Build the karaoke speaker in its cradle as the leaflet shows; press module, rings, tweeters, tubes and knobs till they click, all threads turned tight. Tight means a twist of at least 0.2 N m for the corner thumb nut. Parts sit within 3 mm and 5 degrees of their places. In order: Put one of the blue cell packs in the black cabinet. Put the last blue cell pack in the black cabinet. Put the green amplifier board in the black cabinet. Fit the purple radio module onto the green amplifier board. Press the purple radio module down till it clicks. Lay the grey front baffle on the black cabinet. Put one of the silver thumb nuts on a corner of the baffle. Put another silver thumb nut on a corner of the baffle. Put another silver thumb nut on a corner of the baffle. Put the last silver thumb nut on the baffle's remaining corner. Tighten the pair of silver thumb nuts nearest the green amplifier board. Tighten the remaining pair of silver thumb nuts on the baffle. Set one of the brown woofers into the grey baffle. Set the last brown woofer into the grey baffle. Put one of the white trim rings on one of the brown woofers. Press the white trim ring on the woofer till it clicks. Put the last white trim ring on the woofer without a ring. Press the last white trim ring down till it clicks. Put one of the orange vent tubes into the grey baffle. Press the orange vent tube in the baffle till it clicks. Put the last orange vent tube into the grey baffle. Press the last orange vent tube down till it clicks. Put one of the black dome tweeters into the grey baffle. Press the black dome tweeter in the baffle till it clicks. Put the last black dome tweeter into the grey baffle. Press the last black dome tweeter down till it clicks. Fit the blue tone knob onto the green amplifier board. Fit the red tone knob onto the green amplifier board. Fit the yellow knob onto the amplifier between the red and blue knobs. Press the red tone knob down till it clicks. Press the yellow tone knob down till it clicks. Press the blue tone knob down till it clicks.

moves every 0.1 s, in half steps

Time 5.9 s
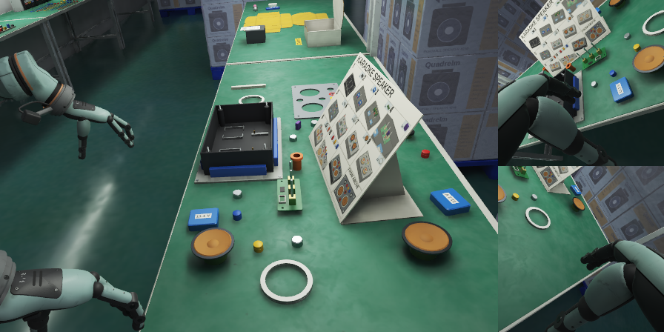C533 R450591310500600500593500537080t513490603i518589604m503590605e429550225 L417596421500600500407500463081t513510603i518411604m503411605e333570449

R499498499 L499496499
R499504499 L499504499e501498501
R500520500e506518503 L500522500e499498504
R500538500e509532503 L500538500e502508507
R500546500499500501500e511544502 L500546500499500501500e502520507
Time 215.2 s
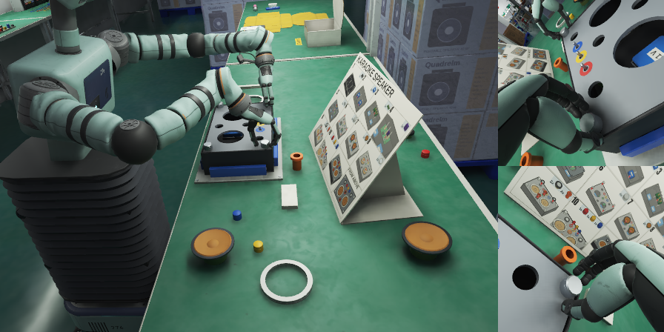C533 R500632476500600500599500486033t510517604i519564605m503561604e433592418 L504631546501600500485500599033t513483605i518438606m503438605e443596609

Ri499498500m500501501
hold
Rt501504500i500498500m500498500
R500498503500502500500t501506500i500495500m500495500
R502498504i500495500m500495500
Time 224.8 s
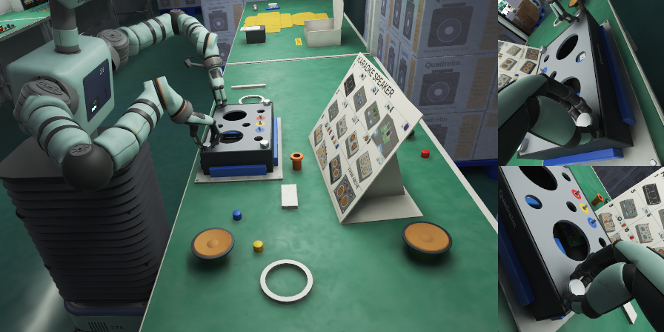C533 R460631479500600500596500528017t512524604i518552605m503554605e415593399 L464631548499600501473499596017t514475605i518446605m503445605e423579635

R499496501500604500500 L500496500497608500500
R499496501497604500500 L500496500497608500500
R499494501497596500500 L499496501499608501500
R499494501499560499500 L497494500500608500500
L499494499500602500500
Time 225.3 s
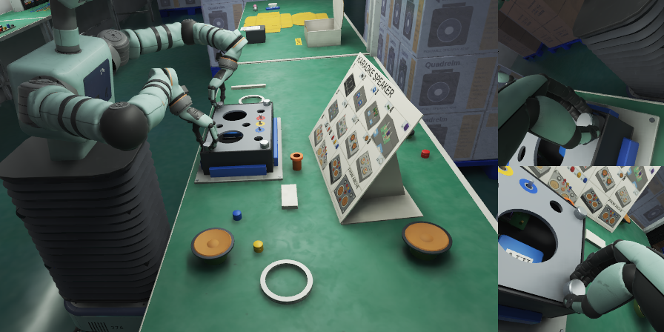C533 R460631479501600501589500454017t511524604i518552605m503554605e431581415 L464631549500600500568500573016t514475605i518446605m503445605e435587623

R497494500497504500500t505517495m501492497 L500494497500564500500
hold
L496496499500504500500t498482494i499513496
hold
R497494500
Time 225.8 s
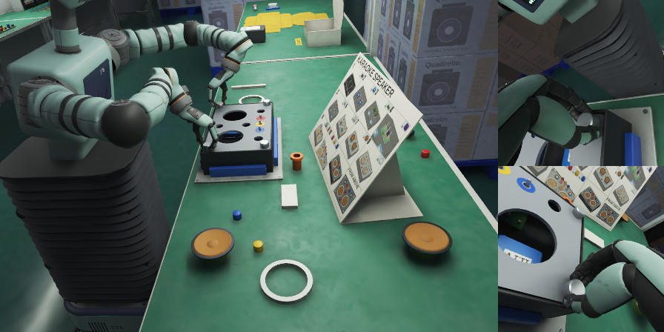C533 R460631479501600500588499453017t512524604i518552605m504554605e432580416 L464631549500600499581500559016t514475605i518447605m503445605e439587617

Rt504513496i499490497m500494498 Lt498486495i499509497m501505498
R497494500499496501500t501505499i499497499m500498499 L497494497501498501500t499495499i500503499m500502500
R497494500499494501500t500499500i500501500m500501500 L497494497501496501500t501500500i500499500m500499500
R497494500500494500500i500501500m500502500 L497496497500494500500t500501500i500499500
R496496502500486500500t500499500i500501500m500502500e492526488 L497496500500484500500t500501500i500498500m500498500
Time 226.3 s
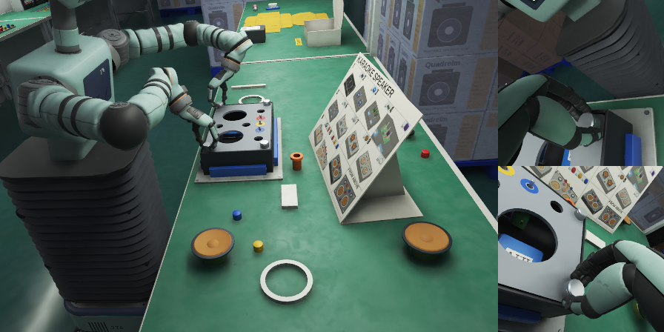C533 R460631479500600500591500458021t512522604i518555606m503556605e431581415 L464631549500600500578501563021t514478605i518445606m503444605e439587617

R496496502500448500500t500498500i500502500m500502500 L496496499500448500500t500501500i500498500m500497500
R496498502500410500500t500495500i500506500m500505500 L497498497501412499500t500505500i500494500m500494500
R496498499500396500500i500506500m500505500 L497496497501396499500t499506499
R496496496499392499500t501497500 L496496499500390500500i499496500m500497500
R497496497500390497500i499502500m500501500 L497496500500390500500t499502500
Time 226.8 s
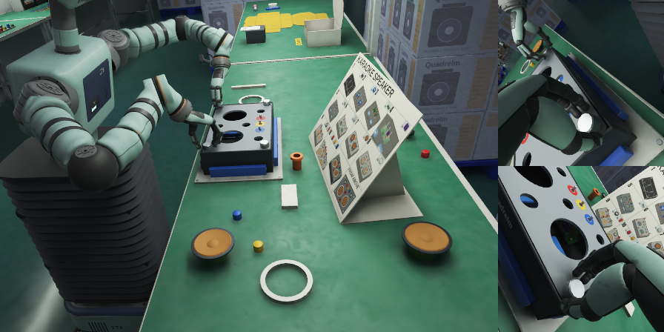C533 R459631479499600499591501542031t512517604i518561606m503562605e417595401 L464631549500600501502499600032t513484604i518439606m503438605e428585631

R499498499501390499500 L499498499499392499500t499500500
R499498499503390500500 L499498499499392499500
R499498499503392500500 L499498499499392501500
R501498499500392500500 L500498497500392500500
R500496500500390500500e544524541 L501496499499390499500
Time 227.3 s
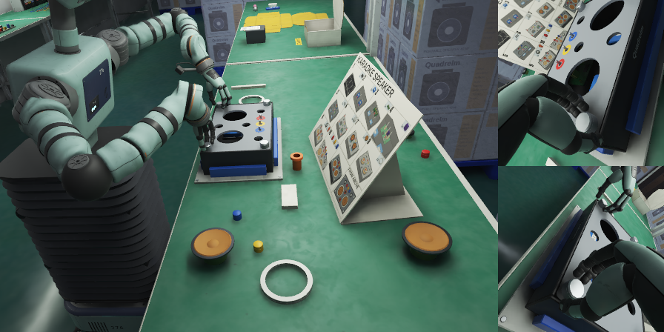C533 R460631479500600499510501600032t513517604i517562606m503562605e413599399 L464631548498600501415498553032t513483605i518438606m503438605e425578633

R497496500500390500500 L501494499500390497500
R497496500500392500500 L501496499501390499500
R499498499500392500500 L500496500501390499500e569462403
R499498499499398499500 L500494500503400500500
R499496499499436499500 L500494500504438498500
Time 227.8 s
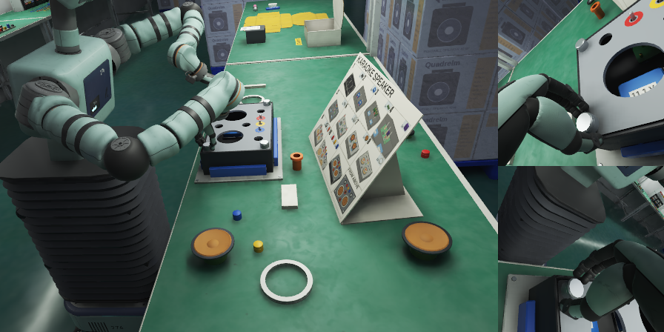C533 R460631479500600501423499564032t513517604i517562606m503562605e428599414 L465631548500600499408499460032t513483605i518438606m503438605e441571613

L499494501504478498500
hold
hold
R497500500497500500500t500503500i500496500m500497500 Lt500497500i500504500m500503500
Rt500505500i500494500m500495500 Lt500495500i500506500m500505500
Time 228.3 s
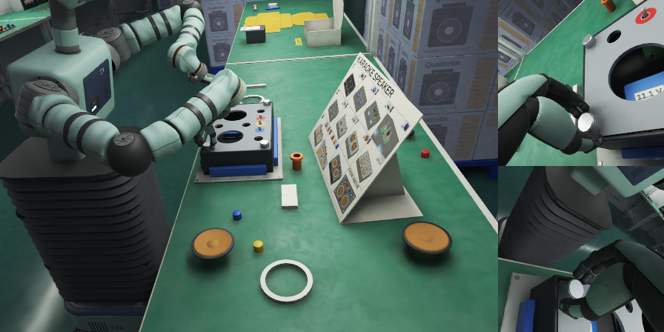C533 R459631478500600500421500561029t513518604i517560606m503560605e430597416 L465631548500600500410500456029t513482605i518441606m503440605e442568610

R497498500499502499500i500494500m500495500 L499498501499502501500t500495500i500506500m500505500
Rt500504500i500494500m500495500 Lt500495500i500506500m500505500
R496498502500502500500t500504500i500494500m500495500 L497496500500502500500t500496500i500506500m500505500
Rt500499500i500497500m500495500 Lt500501500i500502500m500505500
R499498501500504500500i500499499m500494500 L497498500500502500500t500499500i500503499m500501500
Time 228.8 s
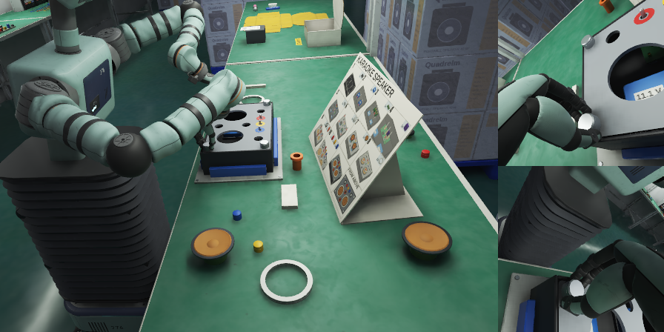C533 R459631479500600499422501563021t513520605i518554606m503553606e430598415 L465631548499600500409499458021t513479605i518446606m503446606e442569611

R499498501500506500500t500505499i500495498m500499499 L497498500500504500500t500491498i500508498m501502499
R499496499500508500500t501514497i500490497m500498498 L497498500500508500500t501484495i500512496m501504498
R499496499500518500500t502520494i499487496m500496497 L496498499500518500500t502479493i499515495m500506497
R497498500500552500500t502520494i499486495m501494497 L496498499500554500500t501481494
R496496502499588499500i499486495m501493497 L494498500499590501500
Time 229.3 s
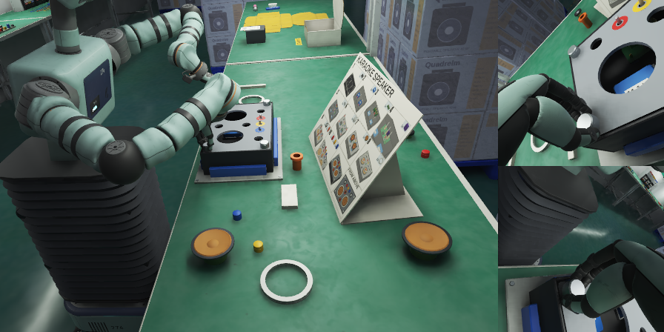C533 R459631478500600499437501578017t513523604i518552605m503553605e426599411 L465631548499600500402499478017t513476604i518447606m503446605e439573616

R497496503500604497500t502516495i499487496m500494498 L494496503499604499500m501506498
R497496503501608499500t503519494i499487495 L494496503499608499500
R499496501501608499500e449494455 L494498503499608499500
R499496501501608499500m501493497 L497498503497608500500
R499496501501606499500 L499498504497608500500
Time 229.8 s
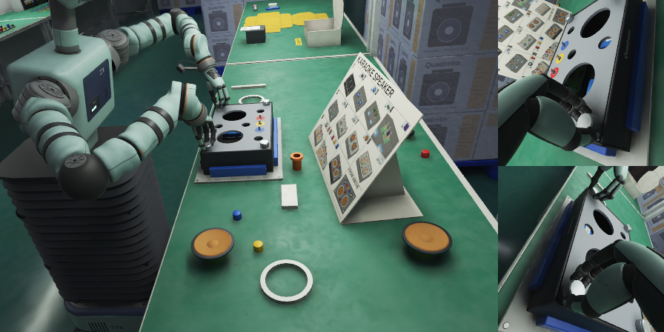C533 R459631479500600498543502590017t511523604i518552605m503553605e412598398 L464631548499600501438498578017t513476604i518447606m503446605e424579634

R497498500501606499500e493486493 L500496503497606500500
R497498500501608499500 L502496504497606500500
R499496501500608500500 L502496504497608500500
R499496501500608500500 L500496503499608501500
R497498500499608499500 L499496501500608500500
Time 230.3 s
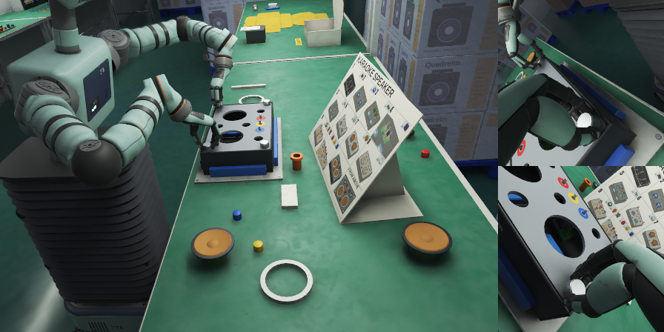C533 R460631479499600500599501511017t512524604i518553605m504554605e419593402 L464631549499600500534500594017t514476604i518446606m504446605e429585629

R497496500499608499500 L499496501500608500500
R497496500499600499500t504517495i499485495m500491497 L499496501500600500500
R497496500497562497500 L500496500500564500500
R496496502496522499500
R494496500
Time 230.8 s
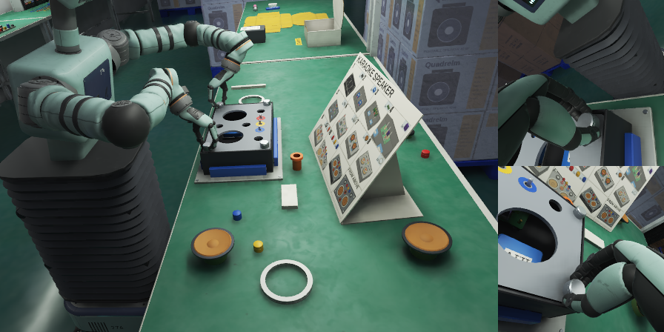C533 R460631479501600499589499454017t512524604i518553606m503554606e432581416 L464631549499600500581501559017t514476604i518446606m504446605e439587617

hold
Rt503513496i499489496m500494497 Lt500487496i500512496m500505498
Rt501504499i500496499m500498499 L497496500500498500500t500496499i500504499m500502499
R496496502500496500500t499500500i500501500m500501500 L497496500500496500500t500501500i500499500m500499500
R496496502500492500500t499499500i500501500m500501500 L497496500500494500500t500501500i499498500
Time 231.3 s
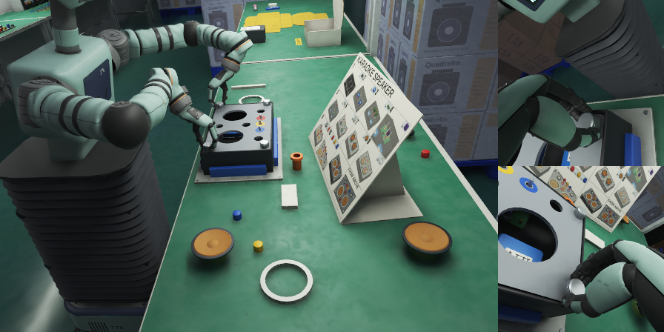C533 R460631479501600500590499456020t512523604i518555606m503556606e432581416 L464631549499600500579501561020t514478605i518445606m503445605e439587617

R497498500499484501500t500498500i500501500m500502500 L497496500500484500500t500501500i499498500m500498500
R496498502499450501500t500497500i500501500m500502500 L497496500501448499500t500502500i500498500m500498500
R494498500501412501500t500494500i500506500m500505500e437582433 L496498499501412499500t500505500i500494500m500495500
R494496497500394500500i500508499m500505500 L497496497500396500500t500505500i500494500m500494500
R496496496499390499500t500497500i500505499 L497496497500390500500i500496499m500496500e450472554
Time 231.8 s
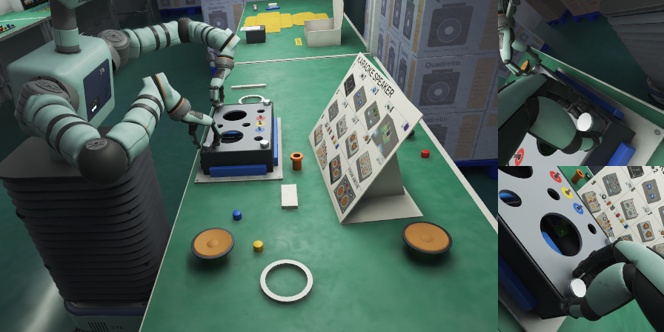C533 R459631479499600498597501522032t512517604i518562606m503561606e421594404 L464631549500600501523499597031t513482605i518439606m503439606e431586628

R497498497500390500500i500501499 L499498499500390500500t499501500
R499498499503390500500i500499500 L499498499499392499500
R500498500503392500500e481518488 L499498499500392500500
R501496499501392501500 L497498497500392500500
R500496497501392501500 L499496499500392500500
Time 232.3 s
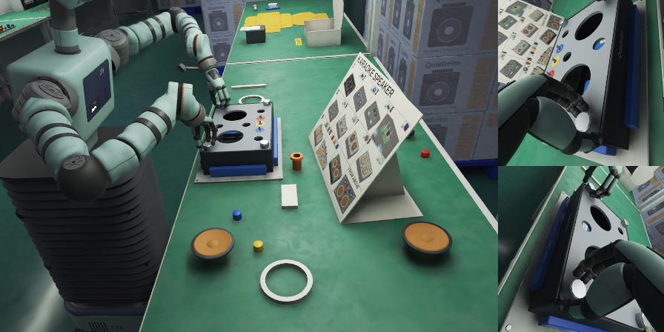C533 R459631479500600498530502595032t512517604i518562605m503562606e412598398 L464631548498600501428498569032t513483605i518438605m503438606e424577634

R499496499500392500500 L501494499499390499500
R497498500500390500500 L501496499500390497500
R497496500500390500500 L501496499501390499500
R499496499500390500500 L501496499501390499500
R499498499499398501500 L500496500504398498500
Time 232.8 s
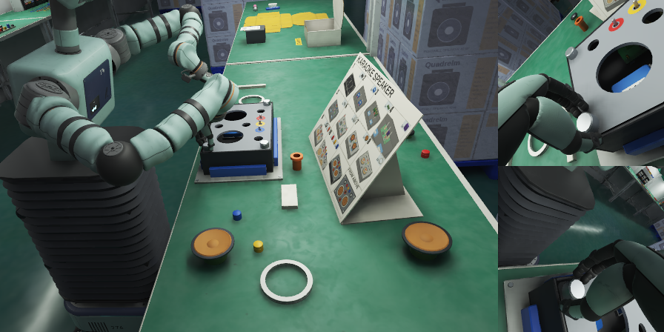C533 R459631478500600500433500574032t512517604i518562605m503562606e426599410 L465631548499600499404499473032t513483605i518438605m503438606e438573618

R499496501499438501500 L499494501504438498500
R499496501499480499500
R496496502 L496496502501496501500
hold
hold
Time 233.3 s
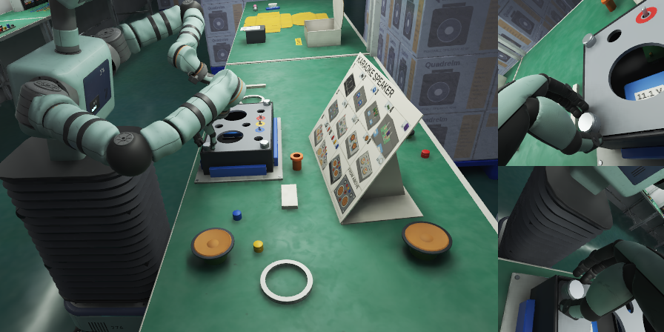C533 R459631479500600499421501561032t512517604i518562605m503562606e430597415 L465631548499600500410499456032t513483605i518438605m503438606e442568610

hold
hold
Rt501505500i500495500m500494499 L497498500t500494500i500505500m500506500
R497496500 L497498500500502497500
R499496499501502501500i500495500m500494500 Lt500495500i500505500m500506500
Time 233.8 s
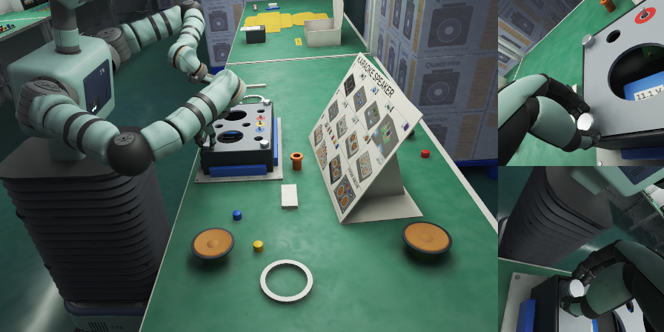C533 R459631478500600499421500562024t513521604i518557605m503557605e430597415 L465631548500600500410500457023t513479605i518442605m503443606e442569610

Rt500504500i500495500m500495500 L497496500500502500500t500495500i500505500m500506500
R497498500500502500500t500504500i500495500m500495500 Lt500501500i500505500m500506500
Rt500499500i500495500m500499500 L497498500500502500500t500501500i500503500m500501499
R497498500500502500500t500504499i500497499m501498499 L497498500t501492498i500504499m500503498
R497498500500504500500t501512497i499494498m501496499 L497498500500504500500t501484495i500507497m500505497
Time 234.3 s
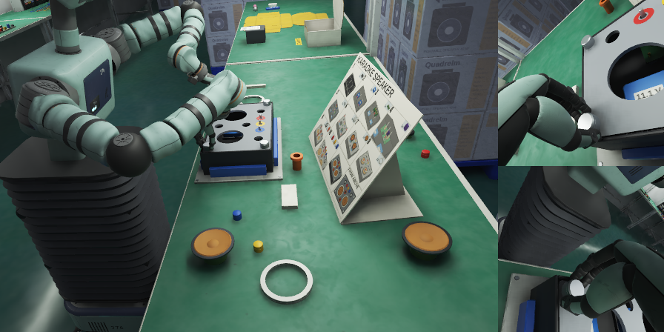C533 R459631478500600500422500563020t513522604i518553606m503554605e430597415 L465631548500600500409500458019t513477605i518446605m503446605e442569611

R499496499500508500500t501515496i499493497m500496498 L497496500500508500500t501483495i499510497m500506498
R500496500500520500500m500496498 L497496500500518500500t501487496i499507497
R499496501499554499500i500492498m500494498 L497496500500554500500t501488497i499507498
R496496502499588499500i500491497e452522452 L496496499500588500500m501505498
R494496503501604499500t502514496i499490497 L496496502499604499500
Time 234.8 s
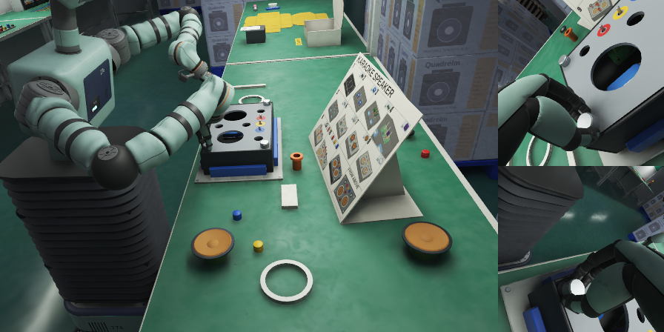C533 R459631479500600499463501593017t513523604i518553605m503554605e423600408 L464631548499600501400499507017t513476604i517446605m503447605e436576621

R496496502501608499500t502516495i499490497m501494498 L496496502499608499500t500486496i500509498
R499496501500606500500t502518495i499490497m501493498 L496498502500608500500t500484495i500510497m501506498
R499496501500606500500t502519494i499489496 L496498502499608501500t500483494i500512496m501507497
R499498501501606499500m500493497 L497496503497608500500
R499498501501606499500m500492497e494486495 L500496503497608500500t499483494i499511496
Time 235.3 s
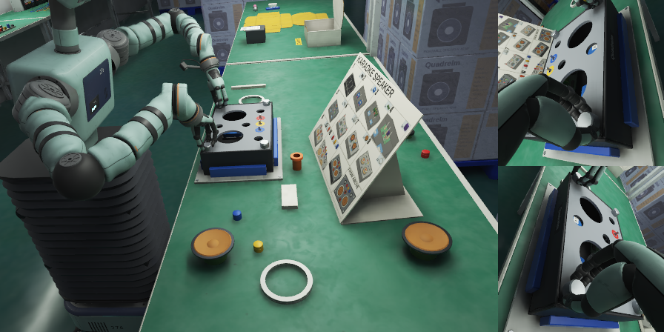C533 R459632479500600499560501580017t512524604i518552605m503554606e411596397 L464631549500600501455499589017t514475604i519446605m504446605e423579635

R499496501500606500500 L501496501499606501500
R500496500500608500500 L500496500499606501500
R500498500500608500500 L499496501499608501500
R500496500497608500500 L497496500499608501500
R499496499497608500500 L497496500500608500500
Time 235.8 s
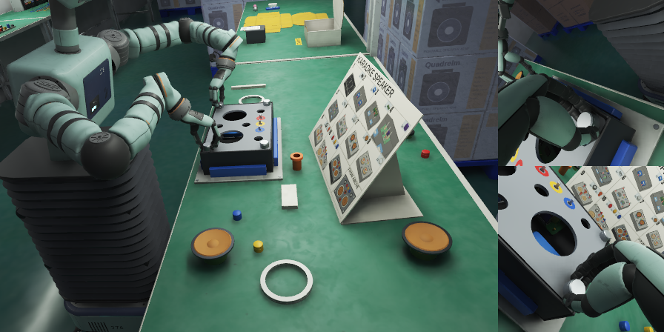C533 R460632479499600501599501490017t512524604i518553605m503554606e422591405 L464631549501600500553500585017t513475604i518446605m504446605e432586626

R499496499497600500500 L497494500501602501500
R499496499496562499500 L499494499501562501500
L499494499500522500500
R496494499t503515495i500491497m501493497
Rt503512497i500492498m501494498 Lt500487496i499510497
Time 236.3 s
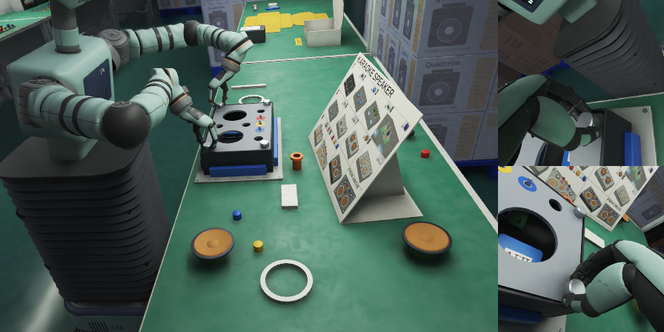C533 R460631479500600500589499454017t513524604i518553605m503554606e432581416 L464631549500600499581500559017t513475604i518446605m504446605e439587617

R496496499500500500500t502514496i499491497m500493497 Lt499490497i499508498m500506498
R497496500t502513497i499492498m500494498 Lt499489497
Rt501506499i499496499m500497499 L496496499501498499500t500494499i500504499m500503499
R497496500500498500500t499500500i501500500m501500500 L497496500501496499500t500499500i501500500m501500500
R497496500500494500500t500499500i500501500m501501500 L499496499500494500500t500500499i500499500m500499500
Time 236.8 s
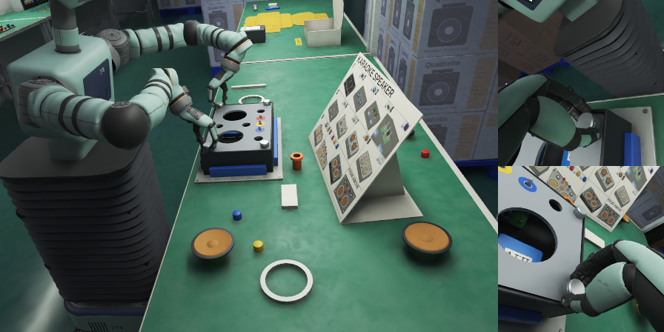C533 R460631479501600500589499455019t513522605i519554606m503555606e432581416 L464631549501600500580500561019t513477605i519445605m504445606e439587617

R497496500499492501500t500499500i500501500m500502500 L499496499500492500500t500501500i500498500m500498500e500494500
R496498502501468501500t500498500i500502500m500502500 L497496500500470500500t500501500i500498500m500498500
R496498502501428501500t500497500i500502500m500503500 L496496499500428500500t500502500i500497500m500497500
R496498499500402500500t500495500i500506500m500506500 L496498499500400500500t500504500i499495500m500495500
R494496497501392499500e424558435 L496496499500392500500t500504500i499496500
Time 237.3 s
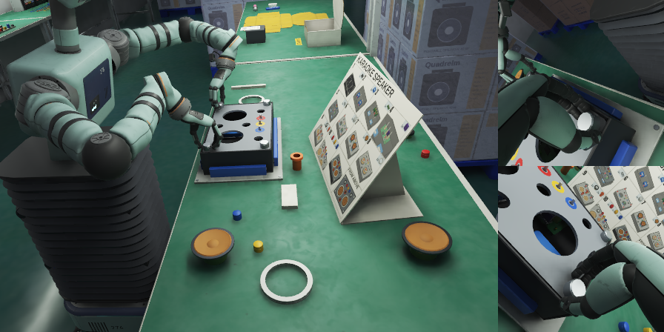C533 R460632479498600499599502512029t513518605i518559606m503561606e422592406 L464631549500600501532499595028t513481604i518440605m503440606e432585626

R496496499501390499500t500498500m500503500 L499496499500392500500
R499496499501390499500 L499498499499392499500
R500496497501392499500i499501500m500500499 L499498499499392499500
R500498497503396500500 L496498499500396500500
R499498499503396500500 L497496497500396500500
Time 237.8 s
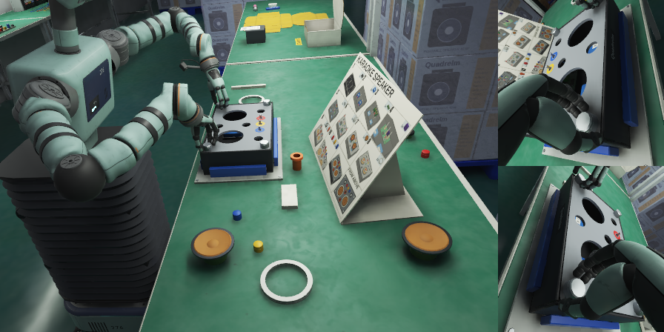C533 R459632479499600499542501591032t513517605i518562606m503562605e411597397 L464631548499600502437498577031t513482604i518438605m503439606e423577635

R499496499501392499500 L500496497499394499500
R499496499500390500500 L503496500497392497500
R499498501500392500500 L503496500500390497500
R499496501500392500500 L501496499501390499500
R499496499500390500500 L501496499501390499500e566454400
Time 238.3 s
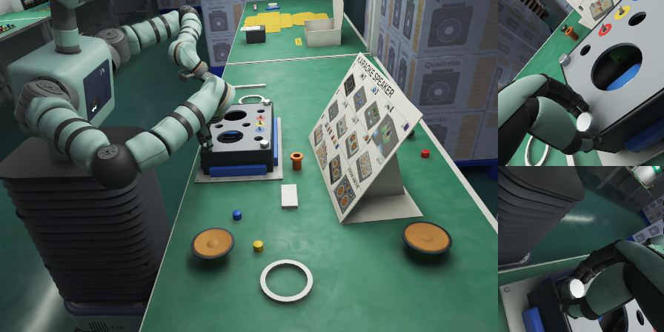C533 R460631479499600500443499582032t513517605i517562606m503562605e424600408 L464632548499600499401499485031t513482604i518438605m503439606e436575621

R499496499499412499500 L500494500503412500500
R497496500499456499500 L499494501504454498500
R496496502499488499500
R496496502
hold
